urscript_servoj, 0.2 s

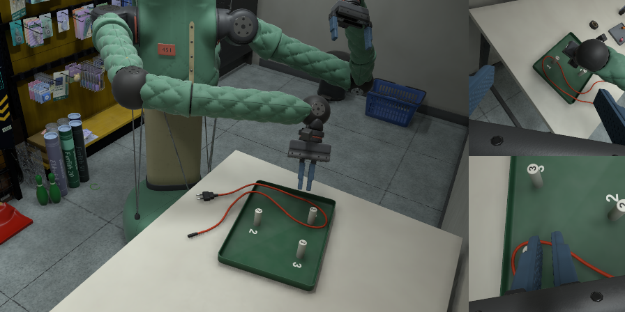R joints 91 -5 -92 76 -126 93 99, 849 298 125, 58 -19 -80, -31 -95 0, 12. L joints 22 65 32 136 81 -99 -136, 528 502 419, 80 -14 -58, 1 -97 25, 110. Torso joints 580. Camera 1735 -109 850, -81 19 -56, 18 98 7
servoj([1.5865, -0.0908, -1.6116, 1.3230, -2.1957, 1.6290, 1.7236]) # right
rq_move(227) # right
servoj([0.3917, 1.1430, 0.5582, 2.3689, 1.4050, -1.7222, -2.3803]) # left
rq_move(0) # left
set_torso([0.580])

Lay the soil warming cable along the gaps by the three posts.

servoj([1.5936, -0.0069, -1.6009, 1.4352, -2.1771, 1.7281, 1.8337]) # right
servoj([0.3903, 1.1417, 0.5600, 2.3679, 1.4046, -1.7232, -2.3821]) # left
